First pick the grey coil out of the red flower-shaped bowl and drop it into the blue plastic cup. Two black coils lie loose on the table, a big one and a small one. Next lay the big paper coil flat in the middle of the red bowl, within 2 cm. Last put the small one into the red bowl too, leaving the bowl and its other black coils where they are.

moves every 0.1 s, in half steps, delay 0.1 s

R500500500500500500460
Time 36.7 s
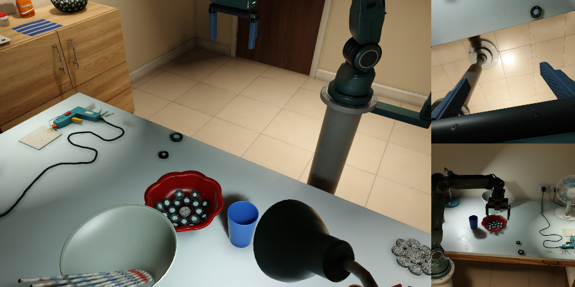C539 R512594477500600500415500553110

R498506494500500500460
R493516482500502500460
R484534459498506502500
R477550437494510506500
R470564421492514510460
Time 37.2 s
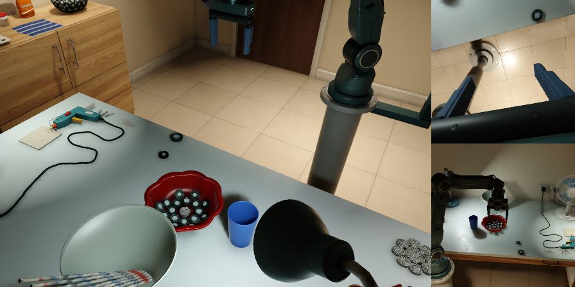C539 R510598472499600499416500555082

R466570412491518512460
R464572408491520512500
R466572408489520512500
R464572408489518512500
R464574408489518512500
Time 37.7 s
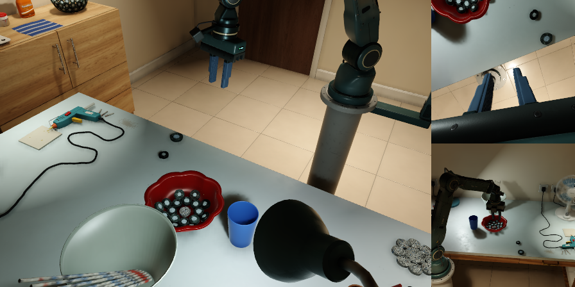C539 R503613453491599494425497566032

R464572408489518512500
R464572410489518512500
R464572408489520512500
R464572410489520512500
R464572410492518510500
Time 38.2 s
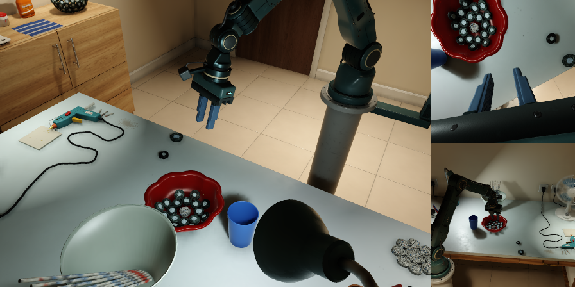C539 R493633429479597488438496578032

R464574412492516510500
R464576414492516510500
R468580416492516510500
R470586423491518512500
R471592431489520512500
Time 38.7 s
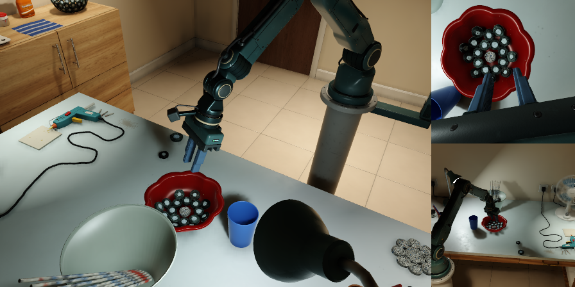C539 R484651408470594485449497586032

R477590445489520512500
R482582461489518512500
R489566477494512510500
R494548492496508506500
R498524498
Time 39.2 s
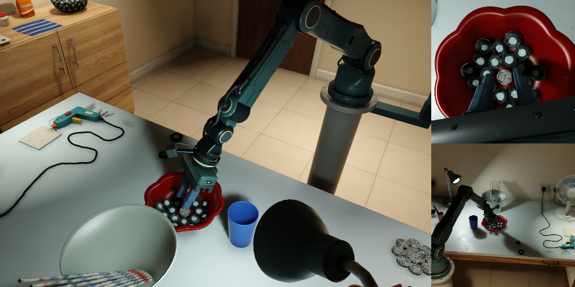C539 R480671397460590484462500593032

R500510500500500500500
hold
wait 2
R500502500
R500506500
R500510500
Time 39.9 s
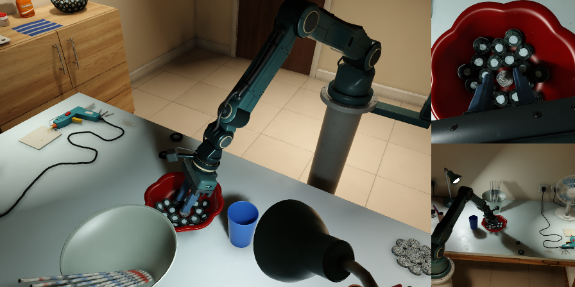C539 R480673397460590484463500593032

R500512500
R500512500
R500512500
R500512500
R500512500
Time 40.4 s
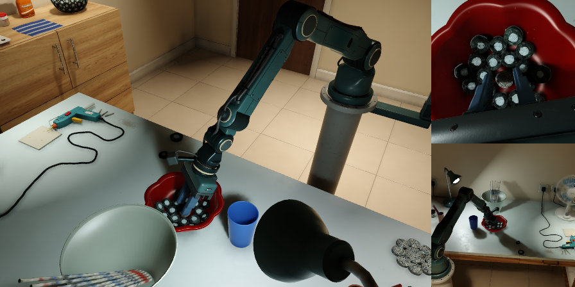C539 R480676397460590484463500593032

R500512500
R500512500
R500508500
R500504498
R500500500
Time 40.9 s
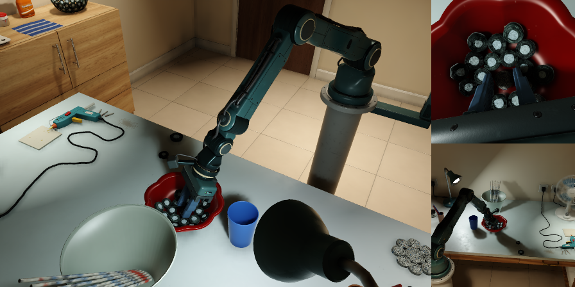C539 R480678397459590484463500593032

hold
hold
hold
hold
hold
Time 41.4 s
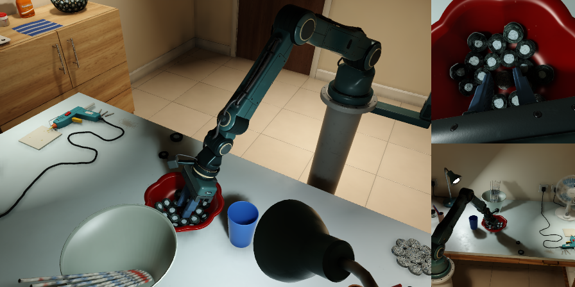C539 R480678397460590484463500593032

R500500500500500500497
hold
hold
R500500498500500500497
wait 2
R500500500500500500496
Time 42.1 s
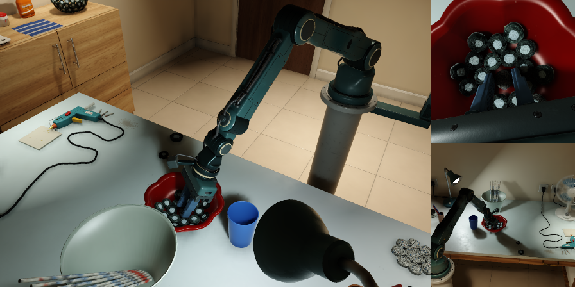C539 R480678397460590484463500593028

R500500500500500500508
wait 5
R502486500500500498500
R506470498502500494500
R520448491505500488500
R539434480509500480500
R560426469509500476500
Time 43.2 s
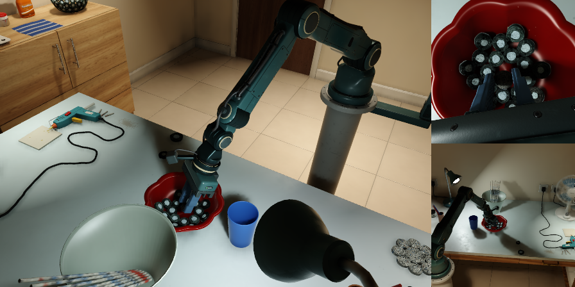C539 R482671396464592486463500593028

R572428461509500474500
R582438456509500478500
R586444452509500480500
R590454450509500480500
R588462450509500478500
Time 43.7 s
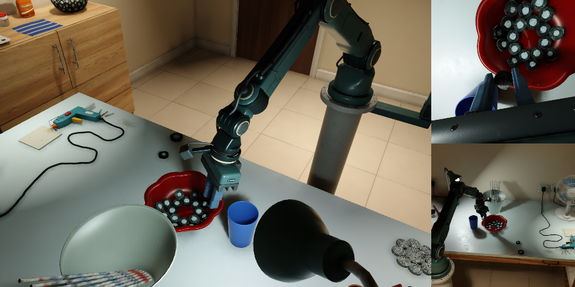C539 R500656386482598493463500593028

R576482459509500474500
R564502467509500474500
R541518480507500480500
R521522489504500490500
R504516498
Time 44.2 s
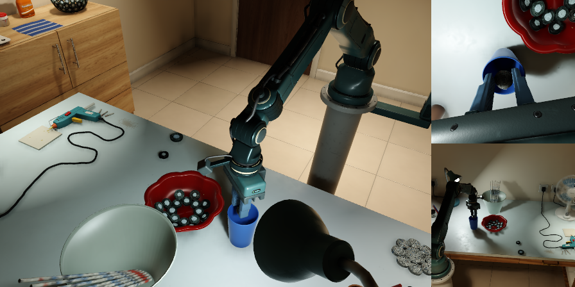C539 R516654377499600500463500593028

R500508500
hold
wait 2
R500500500500500500510
hold
hold
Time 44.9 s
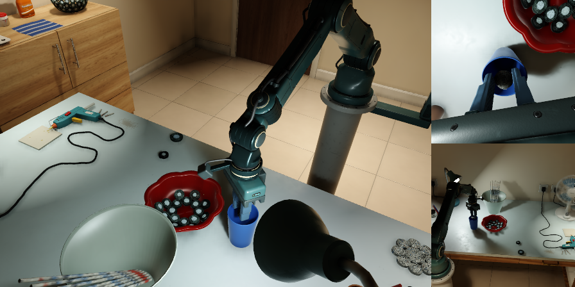C539 R516655377500600500463500593028

hold
hold
hold
R496488510
R489478524500500502518
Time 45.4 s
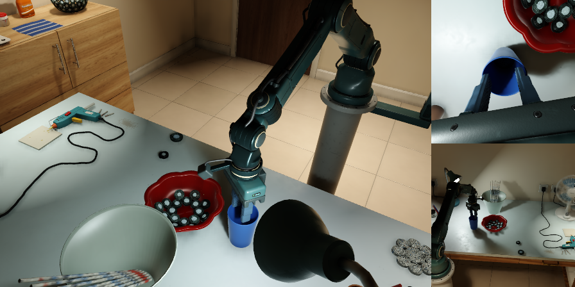C539 R516656377500600500463500593038

R474478553
R460488580498500502500
R451498602498500502500
R449506608
R447514610500500502500
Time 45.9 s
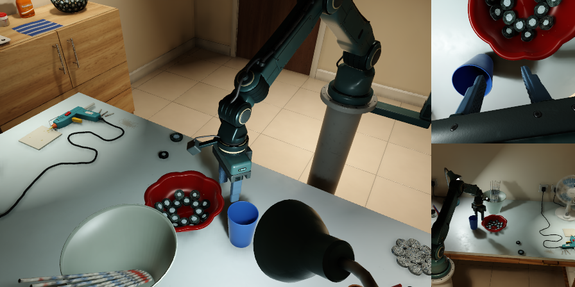C539 R508652394498600499463501593056

R445516610
R447518610500500504500
R449518610
R447518612500500504500
R447518610
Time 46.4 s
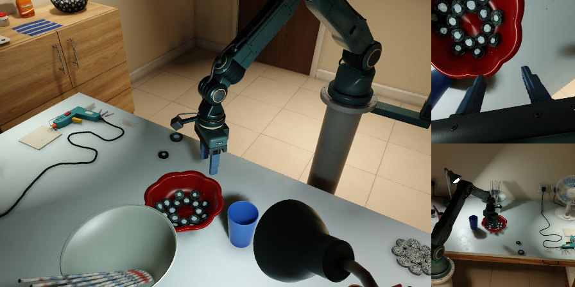C539 R496656421496600498463500593056

R447520610500502504500
R447520608
R447518610
R447518610500500502500
R447520608
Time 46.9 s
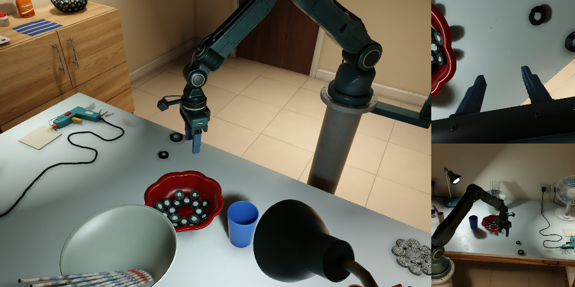C539 R483661447494600498464500593056

R447522608500500504500
R449528608
R451532602498500504500
R458540586
R467544569500500504500
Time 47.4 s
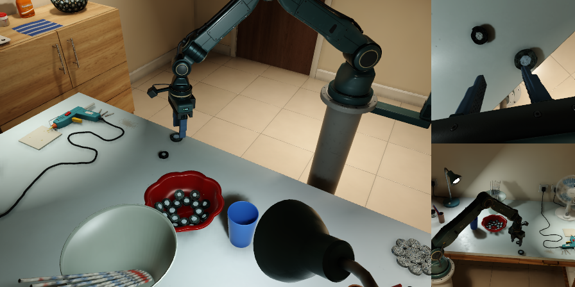C539 R471667473492600496463501593056

R480542541
R489534522500502502500
R496520506
hold
hold
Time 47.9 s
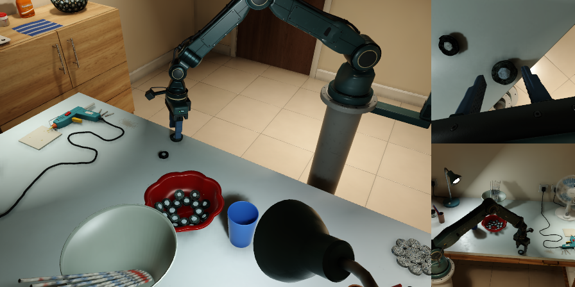C539 R467675481491599496464500593056

hold
R500510500
R500522500
R500530500
R500526500
R500516500
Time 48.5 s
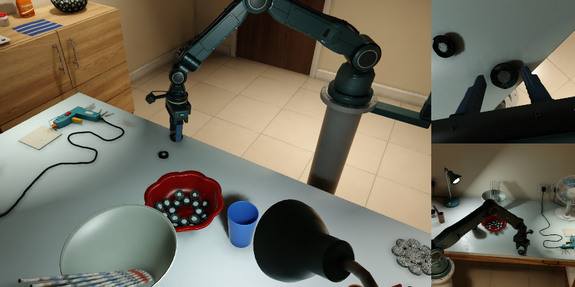C539 R467679480491599496464500593056

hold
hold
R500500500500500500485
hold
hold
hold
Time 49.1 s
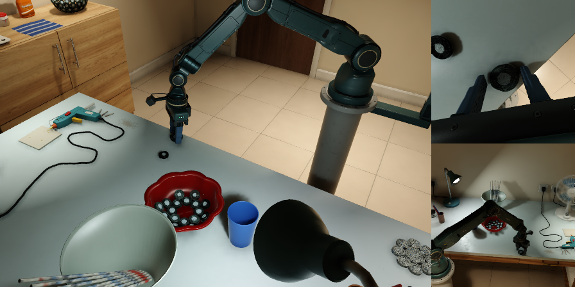C539 R467681480491599496464500593044

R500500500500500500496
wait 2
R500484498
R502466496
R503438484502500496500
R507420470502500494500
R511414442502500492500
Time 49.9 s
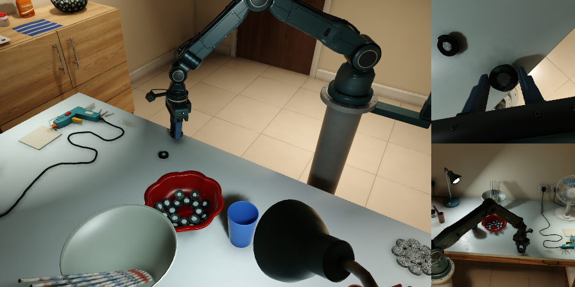C539 R468675480491600497464500593044

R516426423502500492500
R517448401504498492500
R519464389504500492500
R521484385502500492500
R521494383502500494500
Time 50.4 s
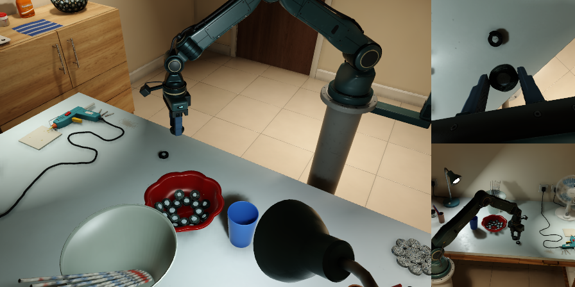C539 R470660463497600499463500593045

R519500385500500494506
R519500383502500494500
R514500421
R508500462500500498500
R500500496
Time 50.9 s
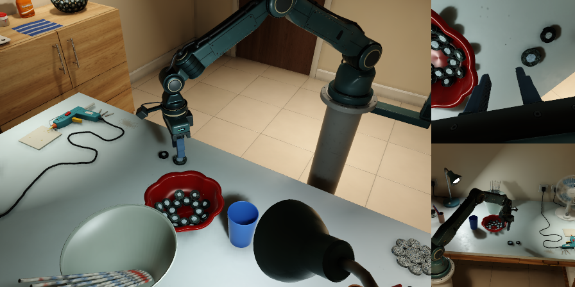C539 R475658434502600502464499593041

hold
R500500500500500500515
R500504508
R497510524
R492526550498500504500
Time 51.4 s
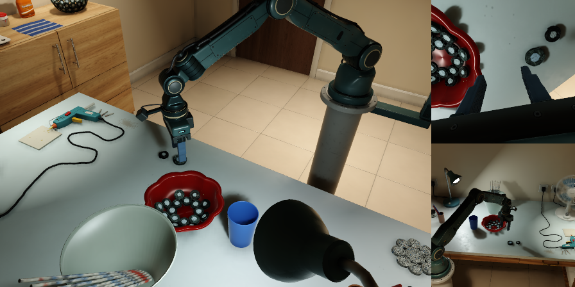C539 R476658433503600501464500593056

R489544572496500510500
R488558578493500514500
R489564568493500518500
R490556544495500514500
R495544524498500508500
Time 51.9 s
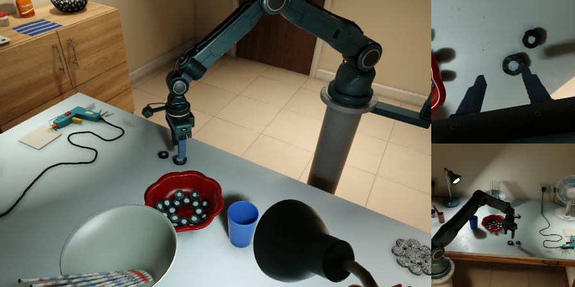C539 R473669448495600497464500593056

R498526510
R500512502500500502500
hold
hold
R500502500
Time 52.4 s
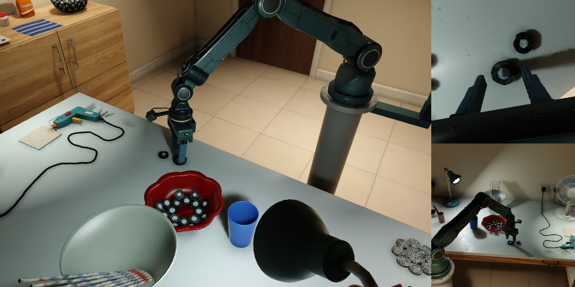C539 R473675451491599496464500593056

R500512500
R500524500
R500528498
R500526498
R500516500
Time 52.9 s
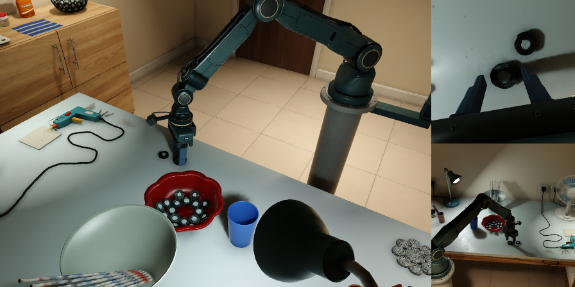C539 R473679451491599497464500593056

hold
hold
R500500500500500500485
hold
hold
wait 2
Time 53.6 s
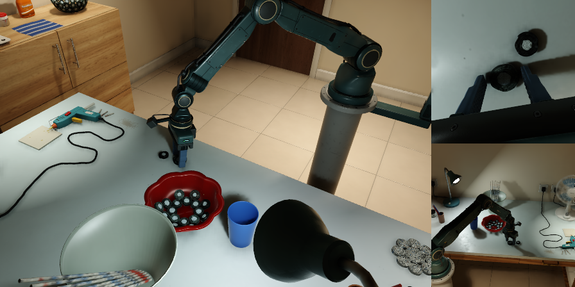C539 R473681451491599497464500593056

hold
hold
R500500500500500500496
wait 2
R500484498
R502462494500500498500
R505432482502500494500
R508412466502500490500
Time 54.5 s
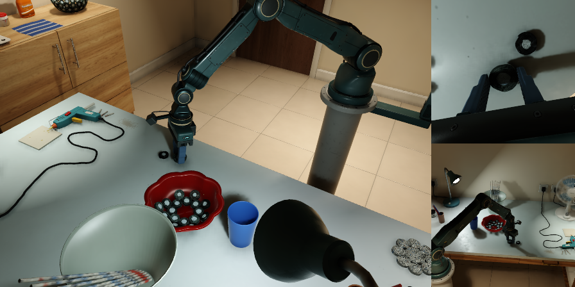C539 R473676450491600497464500593043

R511412436504500490500
R516426413505500488500
R519452391505500488500
R519472385504500490500
R522492379502500492500
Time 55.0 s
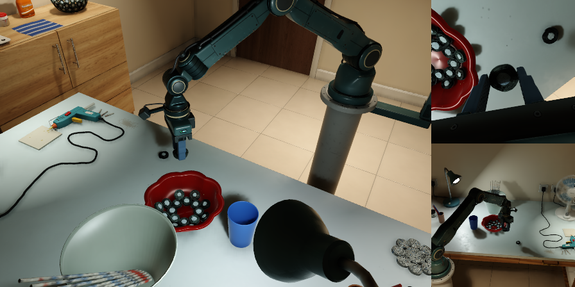C539 R476659432500600500464500593043

R522506377502500492500
R520524381502500490500
R519540389504500490500
R516556415502500490500
R513566441502500492500
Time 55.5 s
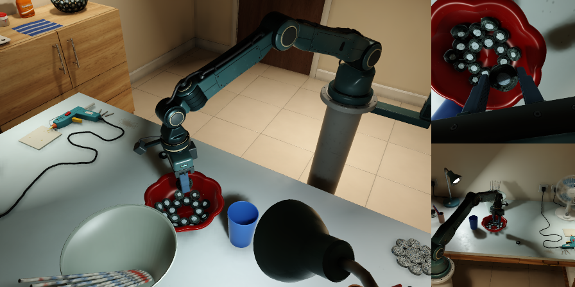C539 R481663403508600504464499593043

R503558472500500494500
R501542486
R498520498
R500508500
hold
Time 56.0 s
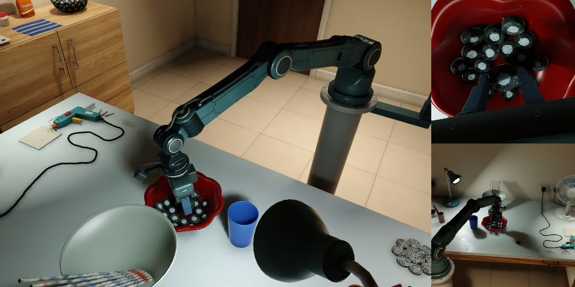C539 R482674398511599504464500593043

hold
hold
R498508500
R498516500
R498520500
R496516498
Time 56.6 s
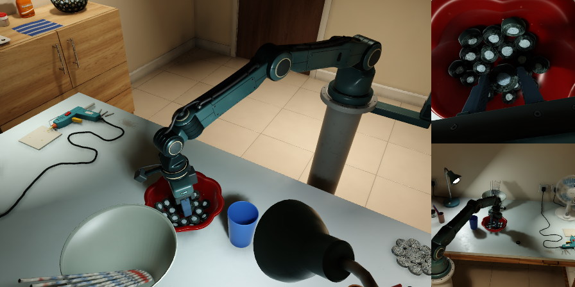C539 R481676398511599504464500593043

R494510498
R494506498
R494502498500500502500
R496504498498500506500
R496504498495500514500
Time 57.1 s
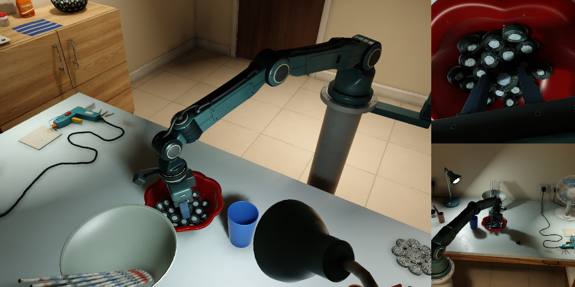C539 R480677397511599504464500593043

R498504498491500522500
R502502500489500528500
R504502500491500528500
R502500500493500518500
R500500500
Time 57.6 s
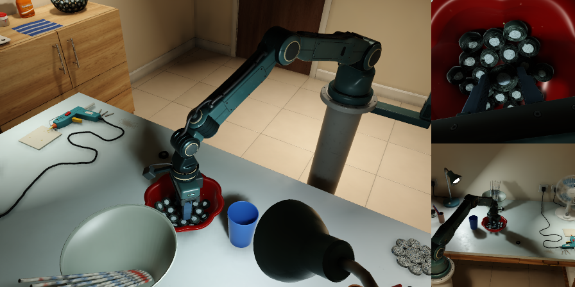C539 R480678397494600498464500593043

hold
hold
R500500500500500500510
R500500500500500500507
hold
hold
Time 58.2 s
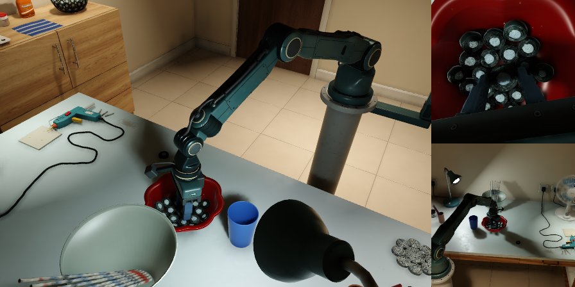C539 R480678397491599496464500593053

hold
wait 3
R500484502500498500500
R498466506502496500500
R493436518502492498500
R488420535502488496492
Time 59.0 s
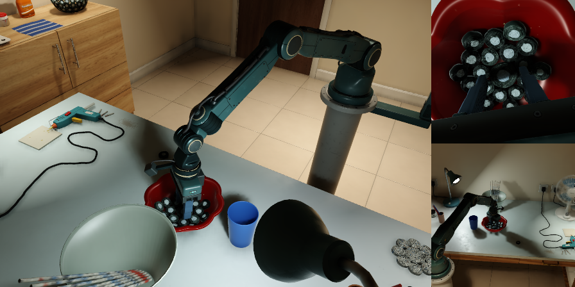C539 R480675398491599496463500593050

R477416561502484496500
R470432583502482496500
R463456600502484496500
R461472608502486496500
R459488614502486496500
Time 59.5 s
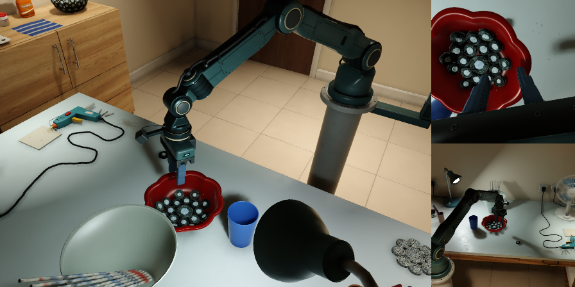C539 R475659413494600497452500588042

R457496614502488496500
R459508612502488498500
R459518612504488498500
R461536606504484496500
R464552594504484496500
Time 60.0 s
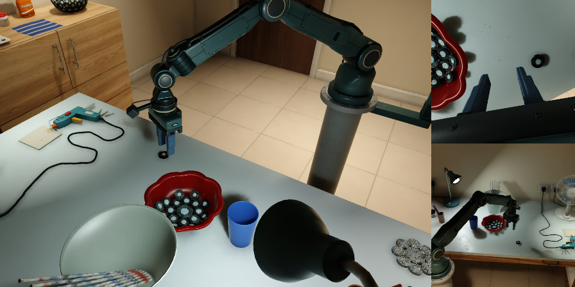C539 R465659440497600498443500582042

R473564573502484496500
R484568545502486498500
R493556522
R498542508502496500500
R498520502
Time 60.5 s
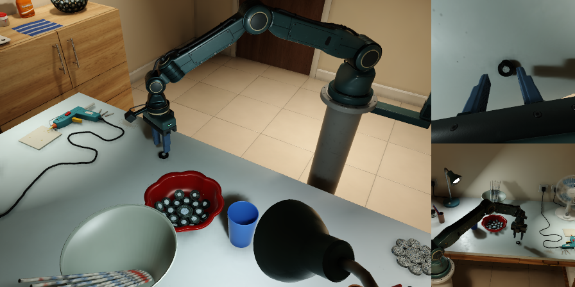C539 R460673456500600500433500574042

R498508500500500500500
R500500500
hold
hold
R500512500
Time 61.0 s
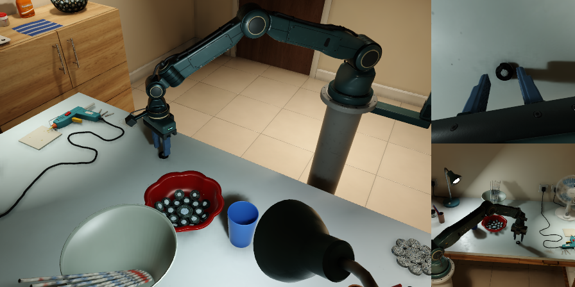C539 R459675456500600500433500574042

R500524500
R500530500
R500524500
R500516500
hold
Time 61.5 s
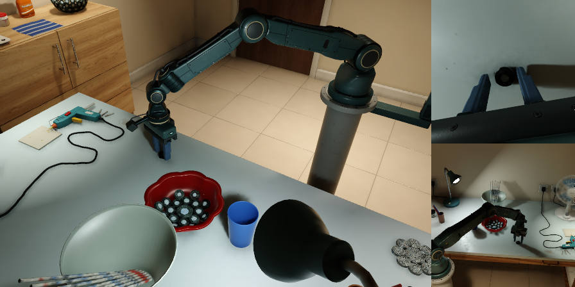C539 R459680456500600500433500574042

hold
R500498500500500500485
hold
hold
hold
hold
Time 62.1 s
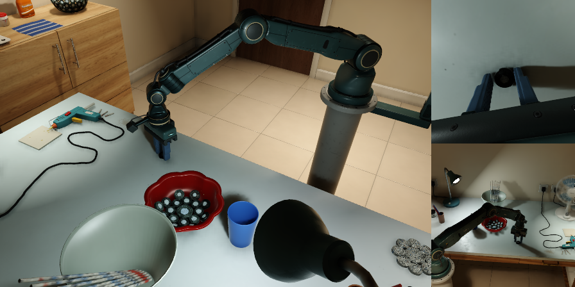C539 R459681456500600500433500574030

hold
R500500500500500500496
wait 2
R500484500
R502466498
R507434486
R515416471
R526408447
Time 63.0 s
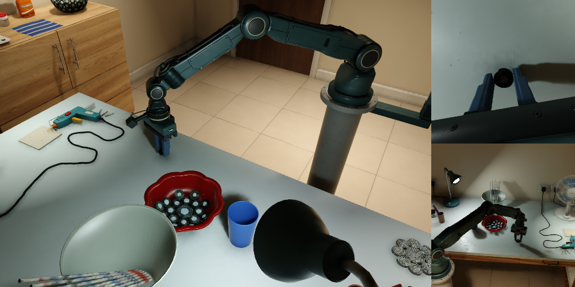C539 R460675456500600500433500574030

R539422428
R550442408
R555464398
R557482393
R557496393
